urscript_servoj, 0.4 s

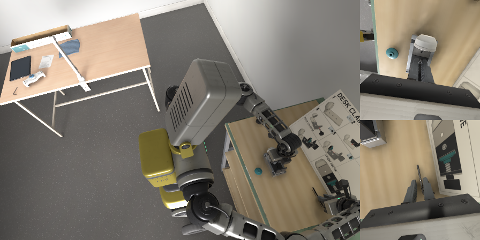R joints 73 36 -78 50 -77 79 -83, 572 -247 62, -2 42 -91, 100 4 0, 17. L joints 77 3 -88 75 -103 88 164, 448 -48 69, 0 0 -100, 100 4 0, 9. Torso joints 459. Base. Camera 42 -331 1106, 0 52 -86, 97 -20 -11
servoj([1.2700, 0.6238, -1.3534, 0.8662, -1.3440, 1.3738, -1.4572]) # right
rq_move(216) # right
servoj([1.3413, 0.0556, -1.5442, 1.3101, -1.7981, 1.5293, 2.8681]) # left
rq_move(234) # left
set_torso([0.459])
set_base([0.000, 0.000, 0.0000])

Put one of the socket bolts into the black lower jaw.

servoj([1.2701, 0.6214, -1.3534, 0.8616, -1.3437, 1.3746, -1.4594]) # right
servoj([1.3318, 0.0578, -1.5503, 1.3073, -1.8045, 1.5154, 2.8450]) # left
rq_move(255) # left
set_base([0.000, 0.000, 0.0005])
